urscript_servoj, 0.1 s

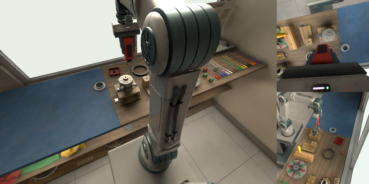R joints 8 5 3 85 -1 93 1, 469 -37 309, -5 0 -100, 9 100 -1, 42. Torso joints 369. Camera -5 119 576, 59 -26 -76, -41 -91 0
servoj([0.1379, 0.0856, 0.0556, 1.4856, -0.0130, 1.6160, 0.0120])
rq_move(158)
set_torso([0.369])

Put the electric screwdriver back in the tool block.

servoj([0.1896, 0.0963, 0.0175, 1.4729, -0.0143, 1.6168, -0.0896])
rq_move(182)
